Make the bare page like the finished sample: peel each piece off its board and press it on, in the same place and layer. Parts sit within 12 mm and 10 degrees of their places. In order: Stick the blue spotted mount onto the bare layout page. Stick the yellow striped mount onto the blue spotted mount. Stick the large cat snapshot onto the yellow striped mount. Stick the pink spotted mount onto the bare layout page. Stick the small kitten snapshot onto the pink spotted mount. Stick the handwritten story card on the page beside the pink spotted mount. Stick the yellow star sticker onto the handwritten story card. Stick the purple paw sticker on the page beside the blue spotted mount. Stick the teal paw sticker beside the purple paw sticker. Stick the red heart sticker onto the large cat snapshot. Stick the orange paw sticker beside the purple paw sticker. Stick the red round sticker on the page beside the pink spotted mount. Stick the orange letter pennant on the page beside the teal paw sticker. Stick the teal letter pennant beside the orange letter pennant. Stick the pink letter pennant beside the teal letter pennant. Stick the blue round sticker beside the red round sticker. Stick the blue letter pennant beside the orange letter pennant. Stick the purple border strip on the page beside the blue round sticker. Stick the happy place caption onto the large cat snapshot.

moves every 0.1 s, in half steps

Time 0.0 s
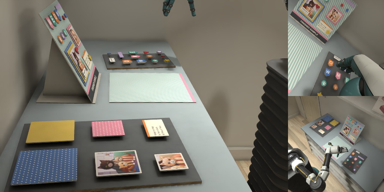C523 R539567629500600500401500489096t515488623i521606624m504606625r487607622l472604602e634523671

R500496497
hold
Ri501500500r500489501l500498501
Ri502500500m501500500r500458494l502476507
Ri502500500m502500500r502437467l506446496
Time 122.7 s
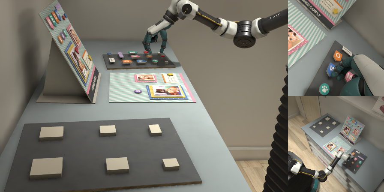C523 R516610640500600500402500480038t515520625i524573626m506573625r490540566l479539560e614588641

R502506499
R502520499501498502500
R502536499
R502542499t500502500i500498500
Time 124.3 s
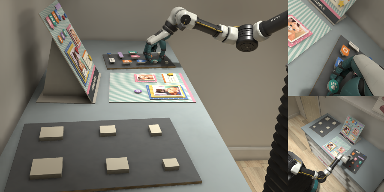C523 R515621640499600500402499479024t515526624i524565626m506565625r490540566l478539560e617592640

Rt501511498i499496499m500498499r500500497l501500497
R504494499m500497499r500500497
R504482499t501508499i499495499m500496499r500500497l501500497
R501468494i499494498r500500497
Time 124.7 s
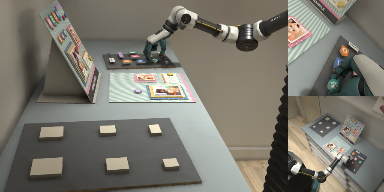C523 R515619640499600500402499480022t515529624i524566626m506566625r490540562l479539556e617592641

R496460475t501507498r500500497l500500498
R490462449500502500500t501508498m500497499r500500497l500500498
R483472421500504500500
R478482405502504499500i499496499r500501497l500501498
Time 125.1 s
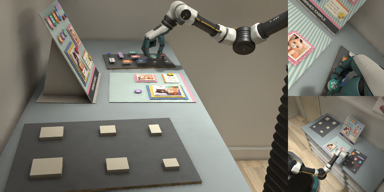C523 R512613628499600500402499481022t515528624i524565625m506565625r490540559l479540554e612594633

R476488399502504499500
R475492397500506500500
R476494396500506500500r500501499l500501498
R478496398500504500500
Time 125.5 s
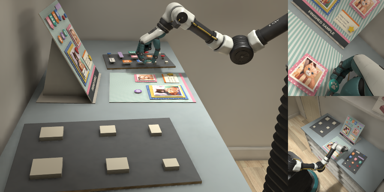C523 R507612606500600500401500485022t515528624i524565625m506565625r490541557l478541552e603598612

R478496398500504500500
R476498396501506502500r499501499
R476496396501506502500
R477496401
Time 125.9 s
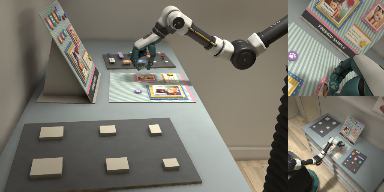C523 R502612588500600500401500488022t515528624i524565625m506565625r490542556l478541551e598597591

R479496409500504500500
R482496422500504500500
R486496440
R492496458
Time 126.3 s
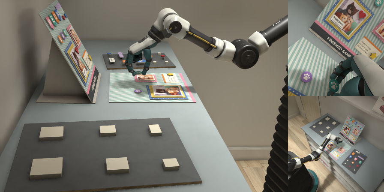C523 R498612570500600500400500490022t515528624i524565625m506565625r490542556l478541551e596593578

R498496478498502501500
hold
hold
R503508500
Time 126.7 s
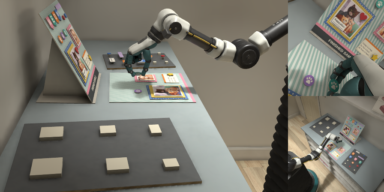C523 R497612569500600500400500491022t515528624i524565625m506565625r490542556l478541551e596592576

R502520499
R502536499502498499500
R500542500
R503538500501498502500
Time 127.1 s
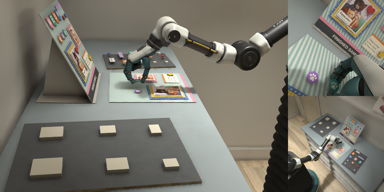C523 R497621569501600500400501490022t515528624i524565625m506565625r490542556l478541551e597594576

R503528500t501506498i500497499m500498499r500501499
Rt500502500i500499500m500499500r500501500
R502502499t500499500i500501500m500501500r500499500
Rt500497500i500503500m500503500r500499500
